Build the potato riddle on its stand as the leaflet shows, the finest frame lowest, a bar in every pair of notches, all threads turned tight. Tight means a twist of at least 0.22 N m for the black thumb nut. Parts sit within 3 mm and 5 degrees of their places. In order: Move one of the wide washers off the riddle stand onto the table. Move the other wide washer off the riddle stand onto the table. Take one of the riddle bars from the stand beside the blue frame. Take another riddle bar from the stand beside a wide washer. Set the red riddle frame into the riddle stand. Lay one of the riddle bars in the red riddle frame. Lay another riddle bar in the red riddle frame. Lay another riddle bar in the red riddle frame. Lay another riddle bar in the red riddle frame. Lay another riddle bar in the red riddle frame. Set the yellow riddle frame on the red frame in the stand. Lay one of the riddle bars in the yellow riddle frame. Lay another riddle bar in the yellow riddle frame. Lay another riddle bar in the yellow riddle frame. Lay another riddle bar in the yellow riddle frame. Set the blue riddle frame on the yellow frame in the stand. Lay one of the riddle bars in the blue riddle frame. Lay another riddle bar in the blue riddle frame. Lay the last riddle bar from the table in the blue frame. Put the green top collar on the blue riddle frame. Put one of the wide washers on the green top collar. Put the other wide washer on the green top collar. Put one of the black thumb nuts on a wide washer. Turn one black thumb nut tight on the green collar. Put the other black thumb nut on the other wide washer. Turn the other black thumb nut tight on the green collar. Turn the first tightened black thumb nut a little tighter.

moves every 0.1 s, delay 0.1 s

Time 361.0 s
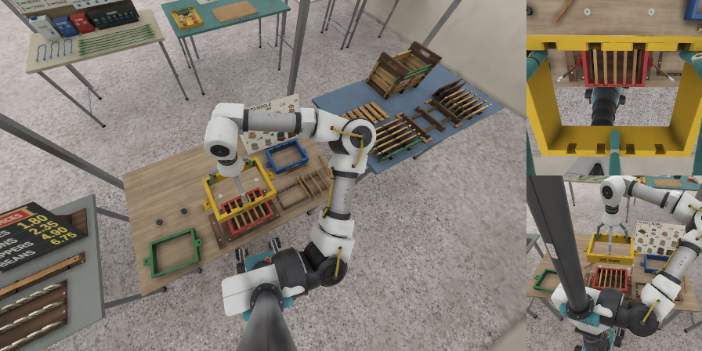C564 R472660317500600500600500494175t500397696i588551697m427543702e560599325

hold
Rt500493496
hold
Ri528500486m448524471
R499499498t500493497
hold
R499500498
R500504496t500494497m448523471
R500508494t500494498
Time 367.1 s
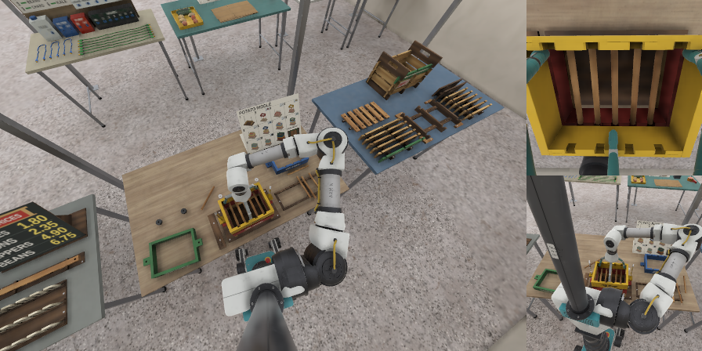C564 R473722315499600499600501493175t500398697i591553695m426541702e556626338

hold
Rt500493497i528493488
Rm449526471
Ri527492488
Ri527492489
Rt500501501i505493500m486508493
Rt500508503i493493504m501501497
Rt500511503i488492504m506499498
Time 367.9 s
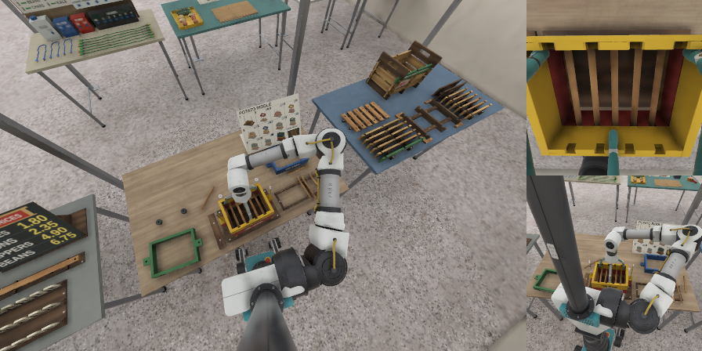C564 R473724315499600499600501493175t500399697i591553695m426541701e556626338

R499498499t500510502i488492503m509496499
Rt500509500i492497501m512494500
Rt500512500i491496500m511494500
Rt500512500i489494500m511494500
Rt500513500i489494500m511493500
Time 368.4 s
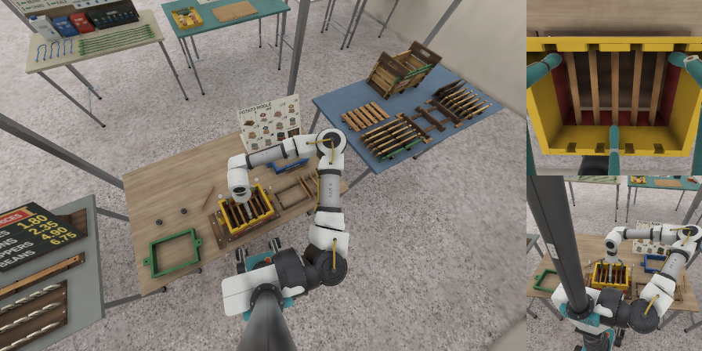C564 R473724315498600499600502494143t500419699i573542699m441534699e556626338

Rt500513500i489494500m511493500
Rt500513500i489493500m511494500
Rt500513500i489493500m511494500
Rt500513500i489493500m511494500
Rt500512500i489494500m510494500
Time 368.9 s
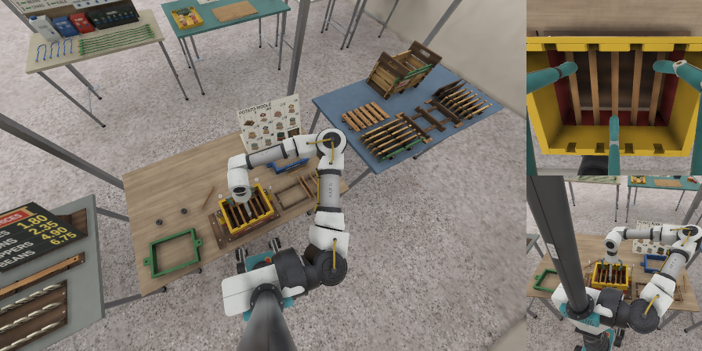C564 R473724315498600499600502494101t500440699i555531699m458524699e556626338

Rt500512500i489494500m510494500
Rt500512500i489494500m510494500
Rt500512500i489494500m510494500
Rt500512500i489494500m510494500
Rt500512500i490494500m509495500
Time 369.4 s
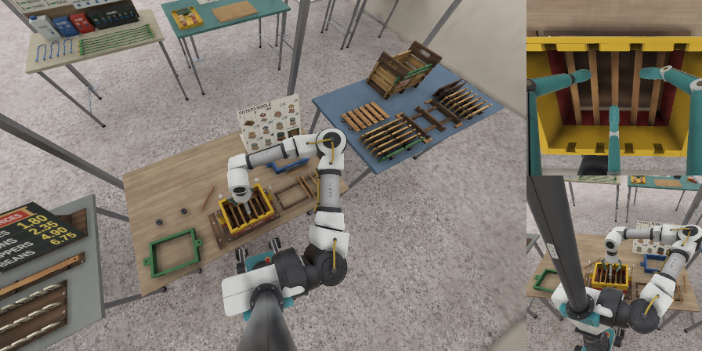C564 R473724315498600499600502494062t500460699i537521699m474515699e557626338

Rt500512500i490494500m504498500
Rt500512500i490494500m503498500
Rt500505500i490494500
Rt500505500i496498500
Ri496498500
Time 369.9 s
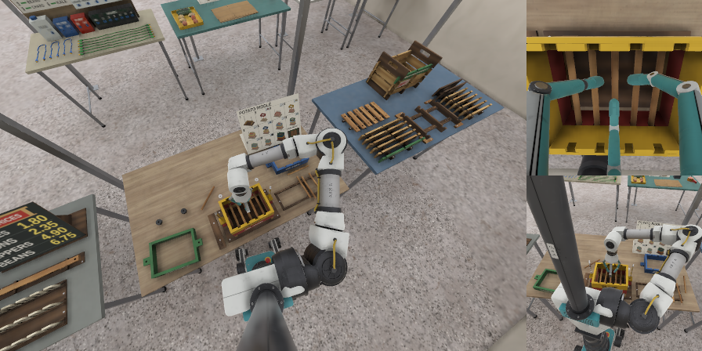C564 R473723315498600499600502494033t500477699i521512699m482510699e557626338

Rt500504499i495497499m505498499
Rt500517494i477487492m523487492
Rt500500501i499499500m499501500
Rt500495502
hold
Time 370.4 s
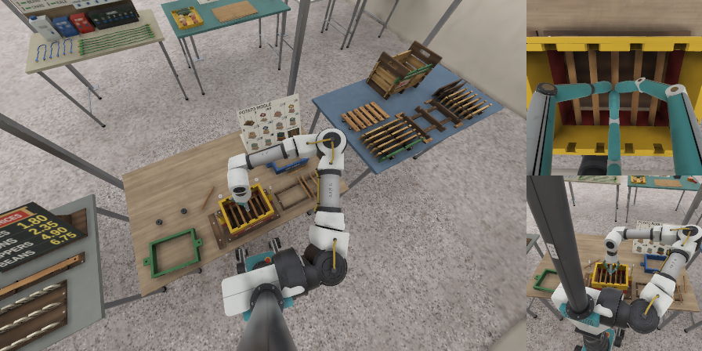C564 R473723315498600499600502494013t500485698i511506697m490506697e557626338

hold
R499500499t500499500i501501501m499500501
hold
hold
hold
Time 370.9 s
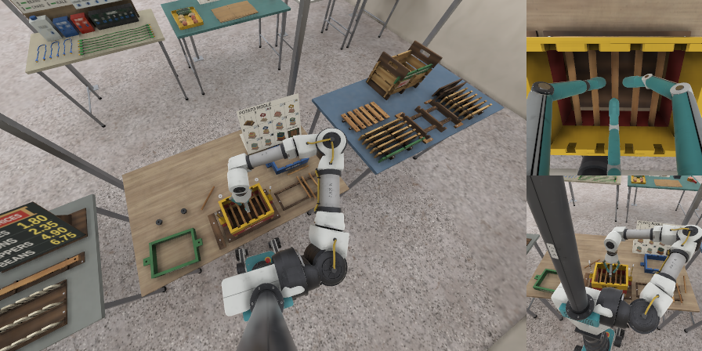C564 R473724315498600499600502494029t500479699i518510700m482510700e556626338

hold
R499494498
R499482498
R504471501
R516467506500499500500
R532472514
R547482520500498500500e558499485
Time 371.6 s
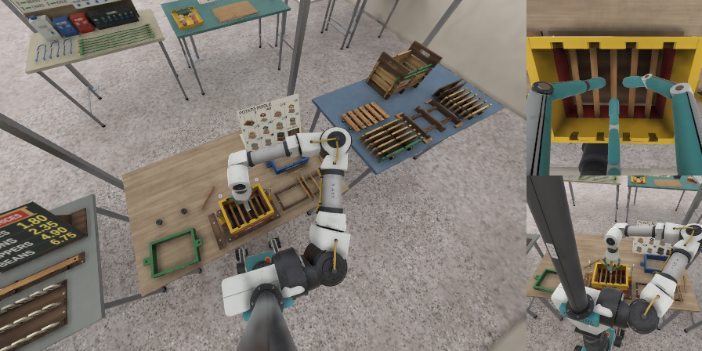C564 R477715316498600499600502495029t500479699i518510700m482510700e565622336

R557491525500497499500
R561496527500496499500
R562499528500496499500
R561499528500497499500e564517471
R561499528500496499500e559517468
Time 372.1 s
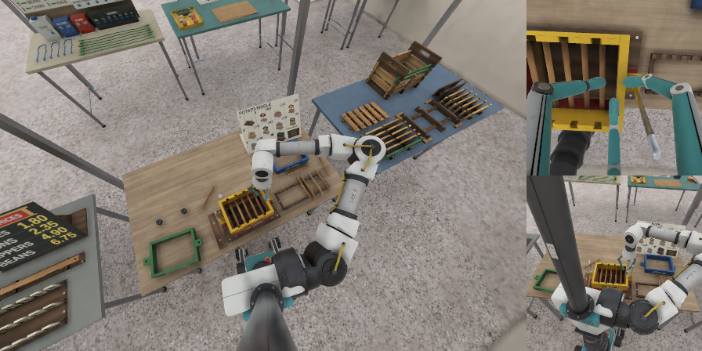C564 R502712328498600499600502499029t500479699i518510700m482510700e593628326

R561499529501496499500e554515465
R561499529501496499500
R560499528501496499500
R560499529501496499500
R560499529500495499500
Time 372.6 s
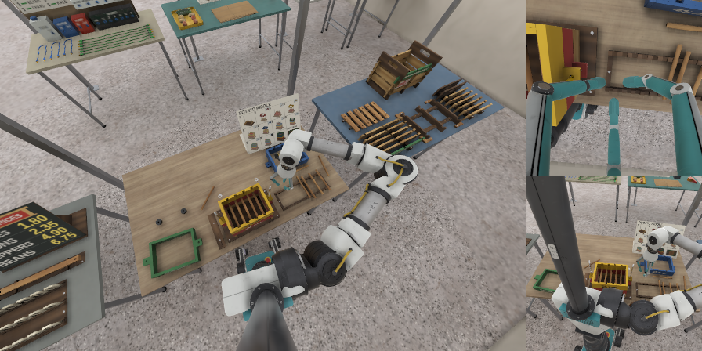C564 R528712341498600499600502505029t500479699i518510700m482510700e615635310

R560500530500495499500
R560502531501495499500e524514471
R559506532501496499500
R557510533501496499500
R555515534501496499500
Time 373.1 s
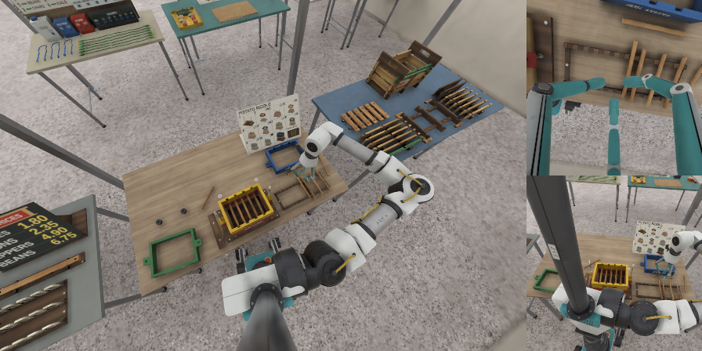C564 R555713356498600499599502512029t500479699i518510700m482510700e625642298

R552520535501495499500
R550524536501495499500
R547528537501496499500
R544532538501496499500e496504508
R541536538501496499500e491504515
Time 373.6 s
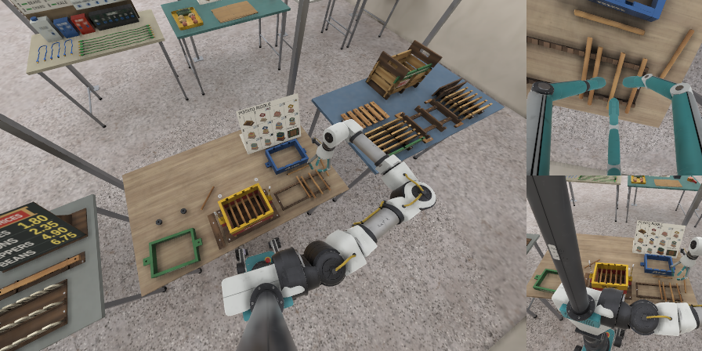C564 R578724372499600499598501519029t500479699i518510700m482510700e626646297

R539538538e488503519
R537540537501497499500
R536539536502497499500
R532537532
R526534526502498499500
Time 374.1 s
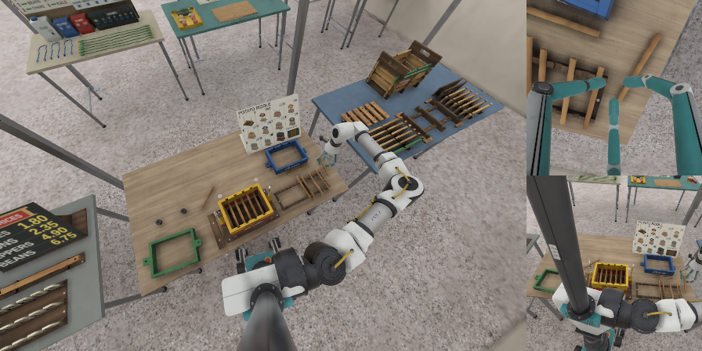C564 R595742389499600499597501524029t500479699i518510700m482510700e619649306

R515530516
R507524507
hold
R500504498
hold
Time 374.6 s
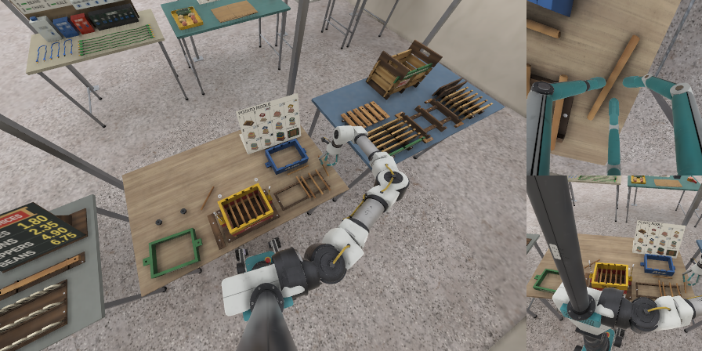C564 R601753394500600500597500526029t500479699i518510700m482510700e616652310

hold
R499498499
R499501498
R499507497500499500500
R499513496500498500500
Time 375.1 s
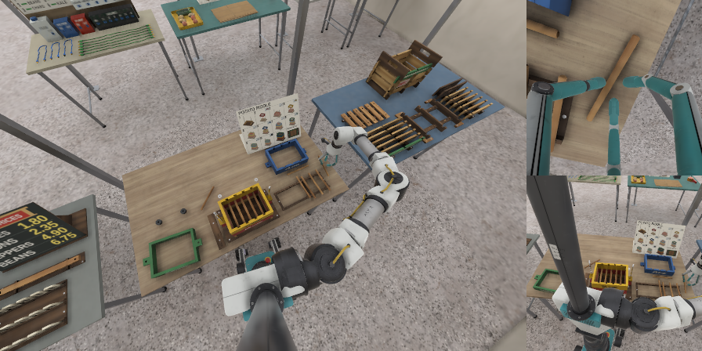C564 R601754394500600500597500526029t500479699i518510700m482510700e616653310

R499515496
R499513497
hold
hold
hold
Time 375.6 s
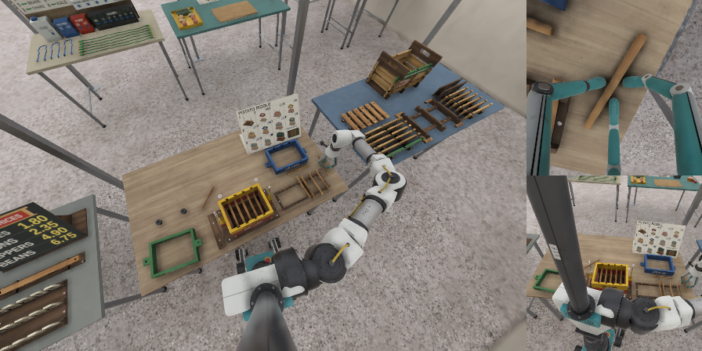C564 R601759394500600500596500527029t500479699i518510700m482510700e616654311

Rt500504500i496498500m504498500
Rt500505500i495497500m505498500
Rt500505500m505498500
Rt500505500i495497500m505498500
Rt500505500i496497500m505497500
Rt500499500i495497500
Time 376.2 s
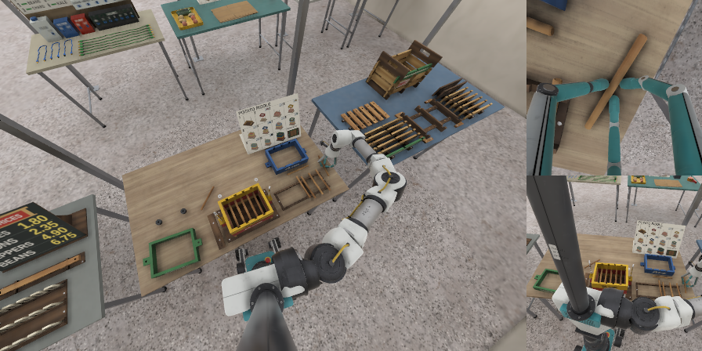C564 R601759394500600500596500527017t500485700i513508700m487508700e616654311

R500500498t500499500i495497500m505497500
Ri495496499m505496499
Ri495496500m505496500
Ri495496499m505496499
R499500498i495496500m505496500
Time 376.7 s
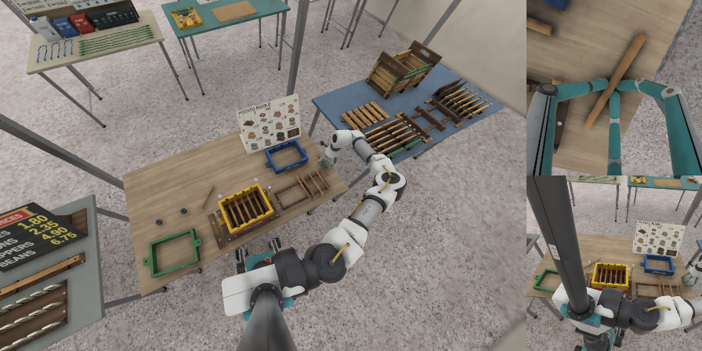C564 R601759394500600500596500527011t500483700i508505700m492505700e616654311

Rt500503499i497498499m502498499
Rt500506498i495497498m504497498
hold
R499496498
R499484498
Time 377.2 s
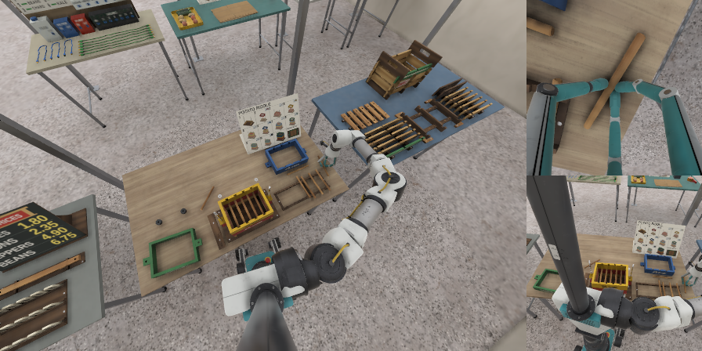C564 R601759394500600500596500527008t500484700i505505700m494505700e616654311

R493472497
R479461494500499501500
R465457490499499501500
R456455488499498501500e500483499
R452455486499499501500
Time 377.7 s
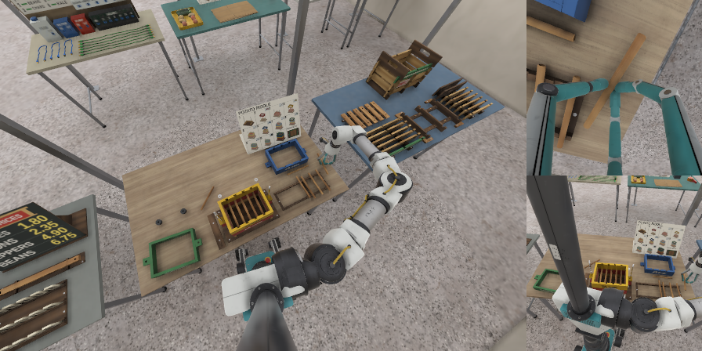C564 R593746392499600500596501528008t500484700i505505700m494505700e617649308

R450455486499499502500
R449456486498498502500
R448457486498498502500
R447459485498498502500
R446462483499498502500e489486509
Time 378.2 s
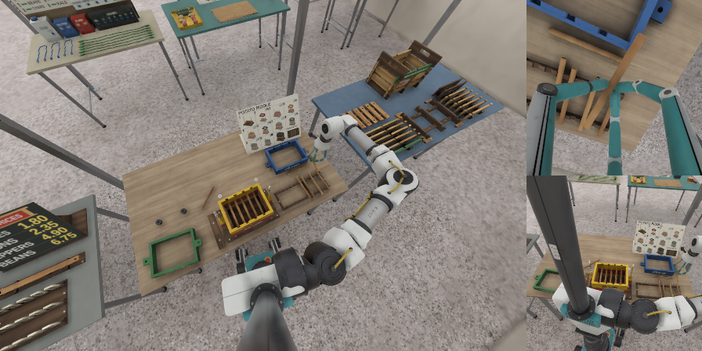C564 R571727386497600499595503531008t500484700i505505700m494505700e616643310

R444466482499498502500e487486511
R442469482499498503500e485487513
R440474481498498503500e482488515
R439478481498498503500
R438483479499498502500
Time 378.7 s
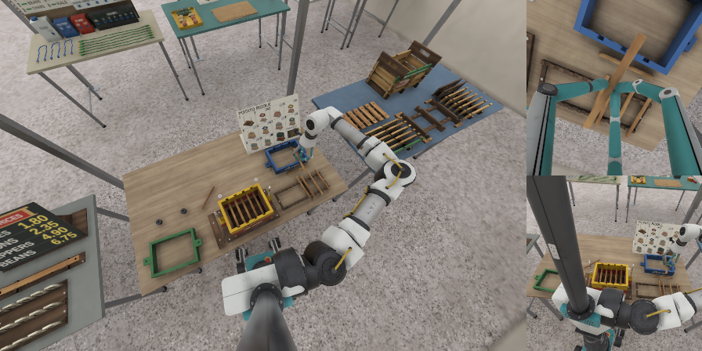C564 R546714379494600497594507533008t500484700i505505700m494505700e609636316

R437487479499498503500
R437491478499497503500
R437494477499497503500e475495518
R438497475499497503500e472493518
R439498472499498503500e471493517
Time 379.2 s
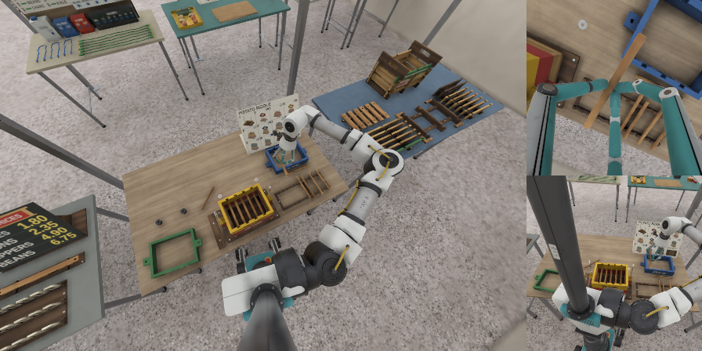C564 R518709370490599495592511537008t500484700i505505700m494505700e597632324

R440499468499498503500
R443499464499498503500
R446499460499498503500
R450499455499498503500
R454499450499498503500e477495509
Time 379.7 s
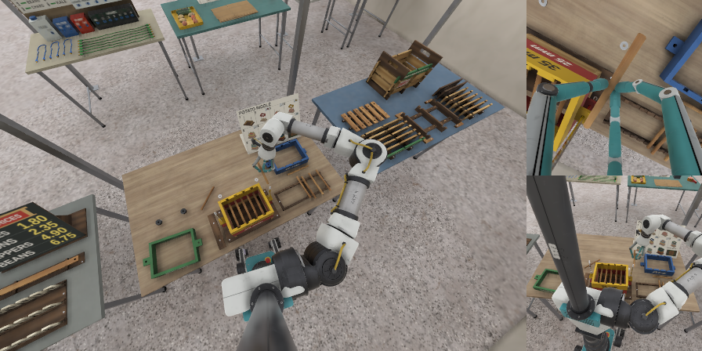C564 R493709355487599493591515539008t500484700i505505700m494505700e585630330

R459499446499498503500e479493507
R464499443499498503500e481491505
R468499440
R471499439499498502500
R472499439
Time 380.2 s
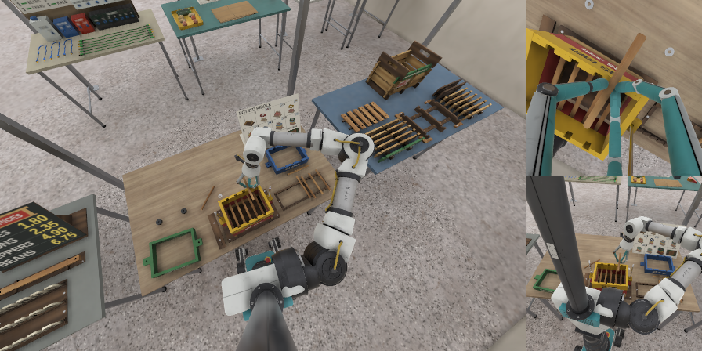C564 R476710331484598492589518542008t500484700i505505700m494505700e574625334

R474500440499499502500
R476502445499499502500
R480506455e476495504
R486513471
R492516485
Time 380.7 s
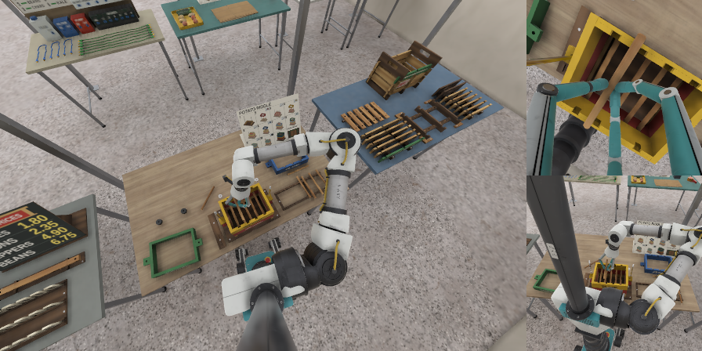C564 R466711308482598491588520543008t500484700i505505700m494505700e562622336

R496512494
hold
hold
hold
hold
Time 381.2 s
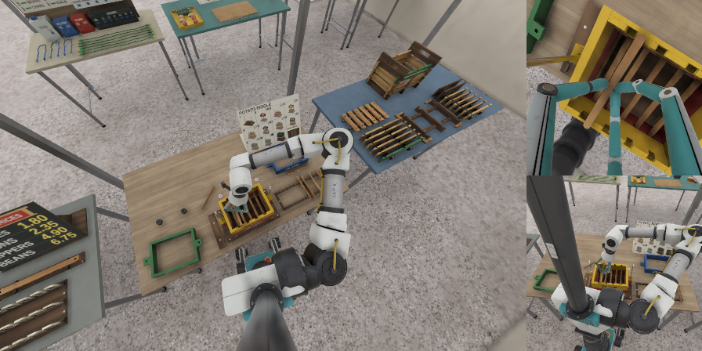C564 R465715306482598491588521543008t500484700i505505700m494505700e561624337

hold
hold
R500500499
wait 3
R495499497501499500500
R491500495501498501500
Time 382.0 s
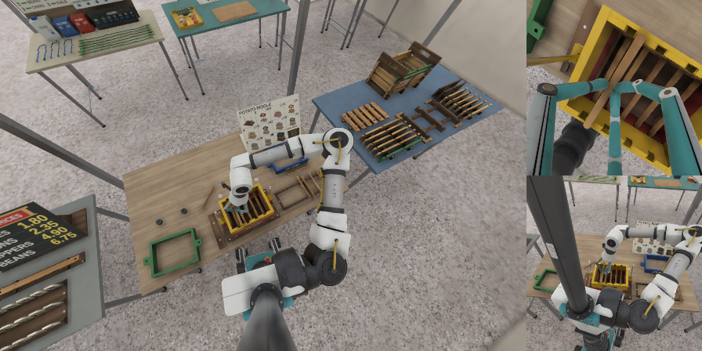C564 R465715306482598491588521543008t500484700i505505700m494505700e560624337

R489501495
R491502495
R494503497
R497503497
R498505498
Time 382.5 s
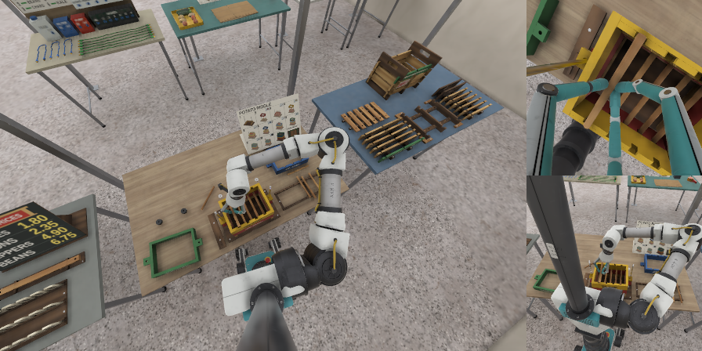C564 R461716304481598491587521545008t500484700i505505700m494505700e557624338

R499505498
R499507499
R499506499
R499505499
hold
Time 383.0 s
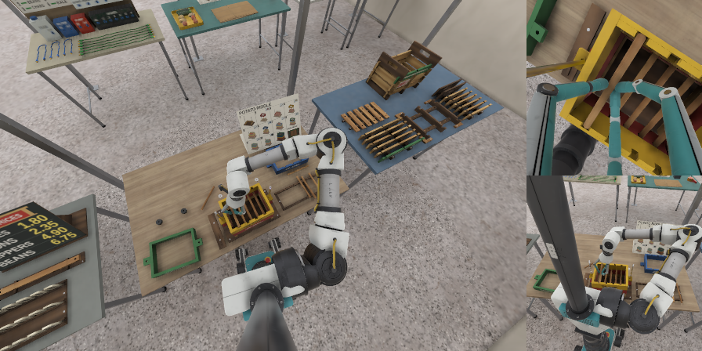C564 R461719304481598491587521545008t500484700i505505700m494505700e556626338

hold
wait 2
Rt500503499i500498499m500498499
Rt500499499i507502499m493502499
Rt500496500i512505500m489505500
Rt500496500i512505500m488505500
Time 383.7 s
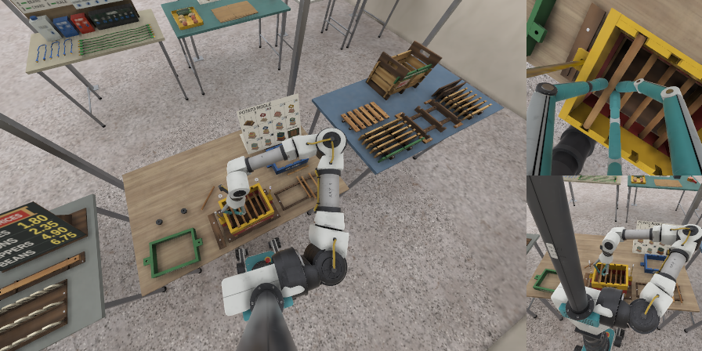C564 R461720304481598491587521545017t500482699i511507699m488507699e556626338

hold
Ri502501500m498501500
hold
R500497499
R502488500
R506478505501500499500
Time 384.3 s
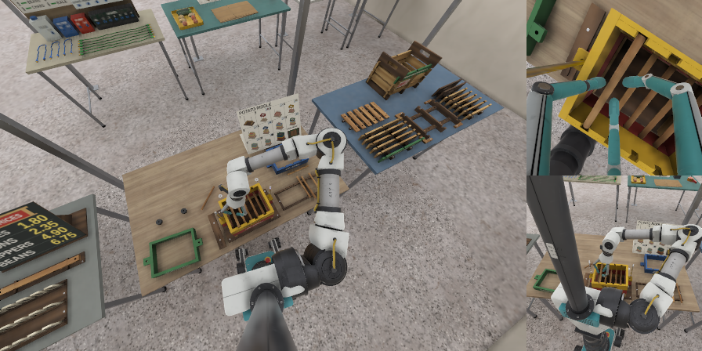C564 R461719304481598491587521545028t500479699i518510699m482510699e557626338

R514478520501500498500e522490493
R522485537502500496500e530497494
R528493550502501495500e533502494
R531497556503500494500
R534498555503500493500
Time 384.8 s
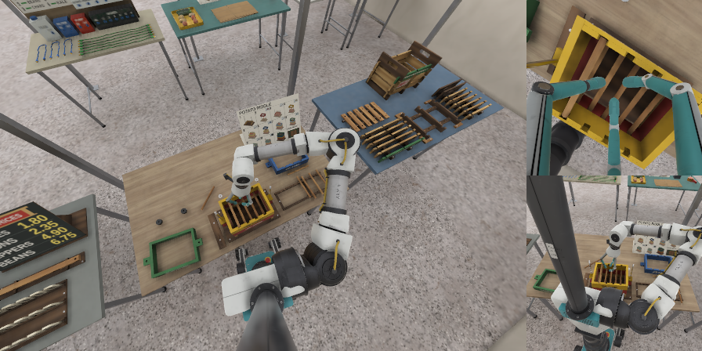C564 R471713321486599494588516545028t500479699i518510699m482510699e568624335

R537499553504500492500
R542499549504500491500
R546499545505500491500e526497490
R551499539505500491500
R554499535506500491500
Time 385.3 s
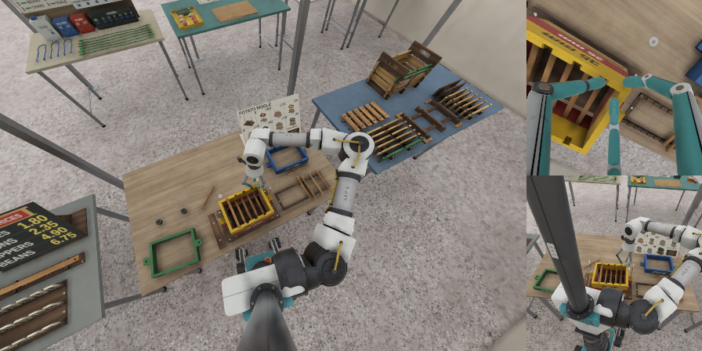C564 R491712343498600499589502546028t500479699i518510699m482510699e579624331

R557501530505500490500
R558505526505501490500
R559512519505501490500e529505486
R559518514505500490500e530506485
R558525507505500490500e530509485
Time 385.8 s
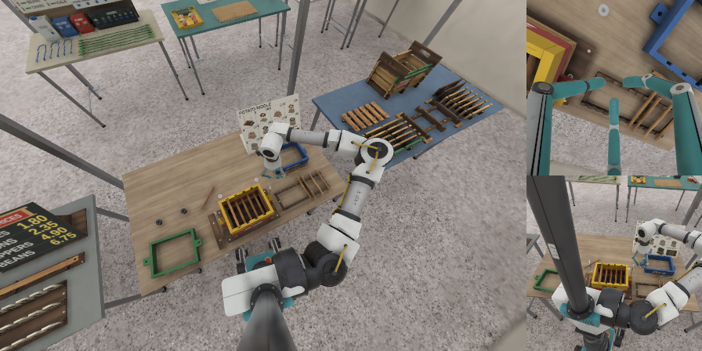C564 R518716354512599506588487545028t500479699i518510699m482510699e593625325

R556530503505500490500e529514486
R554536498504500491500e527515486
R552539495504500492500e526520486
R550542492504500492500e529528485
R549542491504500493500e528531484
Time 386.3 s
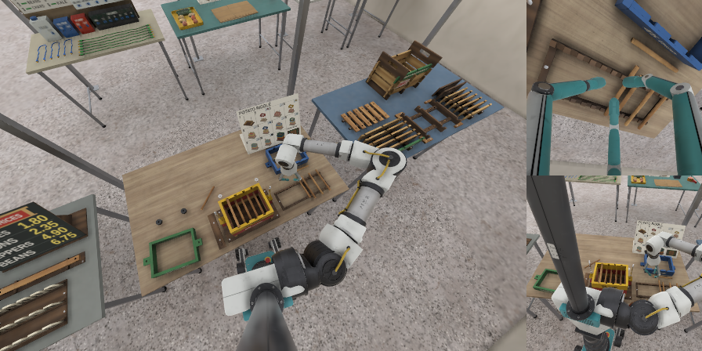C564 R543733355524596512586473543028t500479699i518510699m482510699e605633319

R545540491503500494500e528530483
R539536493502500496500
R528531496501500497500e517526487
R517526499501500498500e510520493
R508516500e504513497
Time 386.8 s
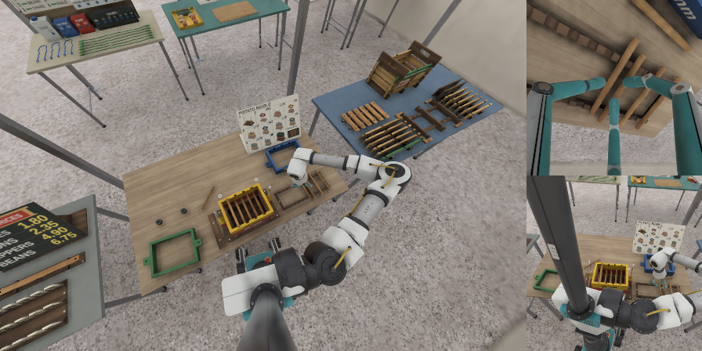C564 R559749354530594515584466543028t500479699i518510699m482510699e613645314

Re501504499
hold
R499499499
hold
R499500499
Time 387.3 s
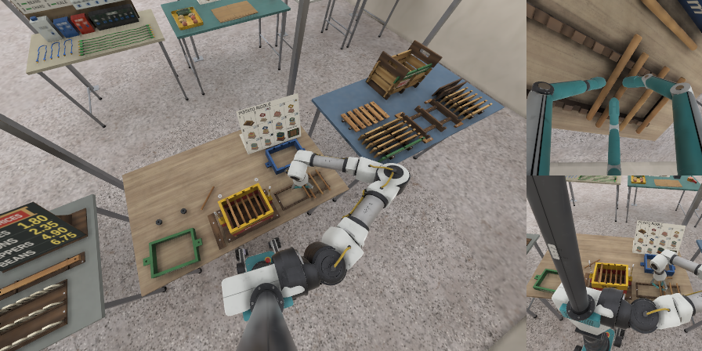C564 R560751353530594515584466542028t500479699i518510699m482510699e613645313

R501505499
R503511500500501500500
R505514500
R504513501
R503508500
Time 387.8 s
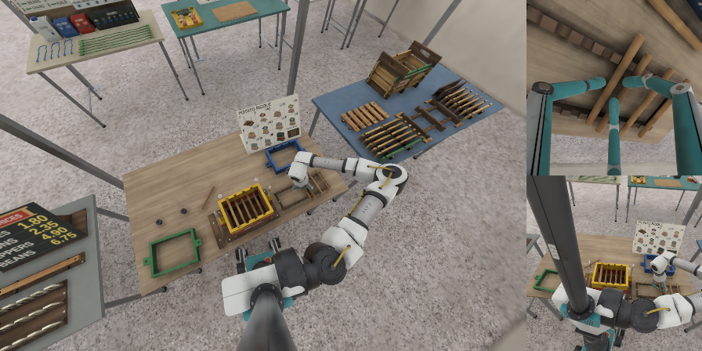C564 R561755354531594515584466542028t500479699i518510699m482510699e613647314

hold
hold
hold
Rt500503500i498499500m502499500
Rt500505500i496498500m504498500
Rt500505500i496498500
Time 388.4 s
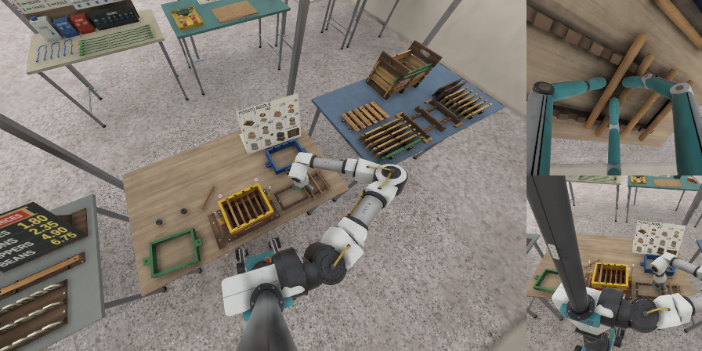C564 R562756354531594515584466542024t500482699i516509699m484509699e613647314

Rt500505500i496498500m504498500
Rt500501500i496498500m504498500
Ri496498500m504498500
Ri496497500m504497500
Ri496497500m504497500
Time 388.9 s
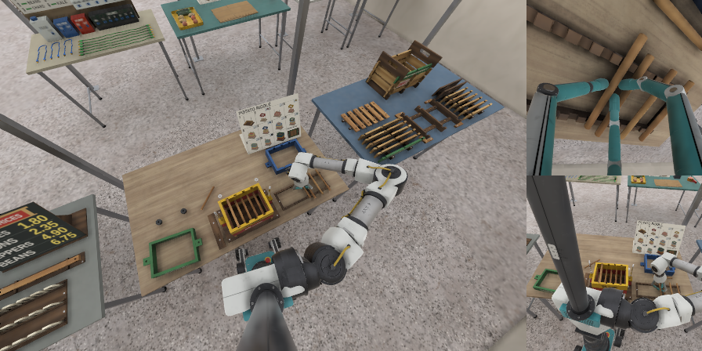C564 R562756354530594515584466542014t500484700i510507700m490507700e613647314

Rt500502500i499499500m501499500
Rt500505498i497498498m503498498
R499497499t500506498
R496487498t500506498i497497498m503497498
R492474498t500505499i498496499m502496499
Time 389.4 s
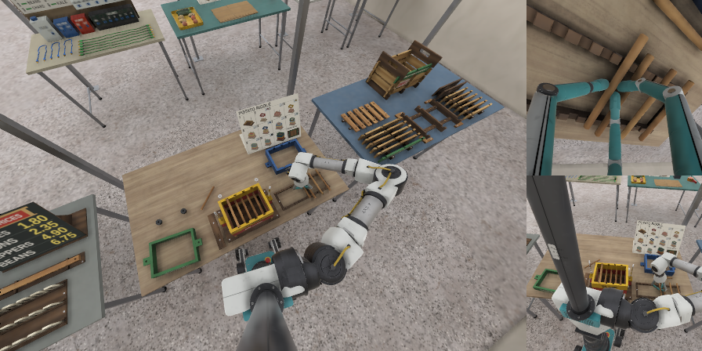C564 R561755354531594515584466542011t500485699i508506699m492506699e613647313

R482461498500500501500
R472453499499500502500
R463449500498500503500e487480511
R458447501498500503500e482476513
R456446501498500504500
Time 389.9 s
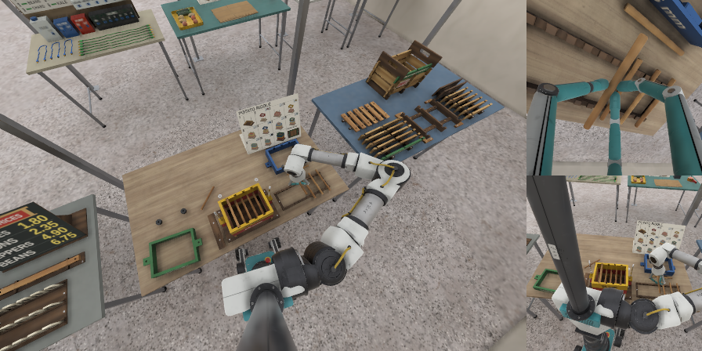C564 R549736354527595514585469542010t500485700i508506699m492506699e609640316

R455447501497500504500m501496500
R452450501497500505500
R448455500497500505500
R444461499497500505500i499496500
R440468498497500505500e464482519
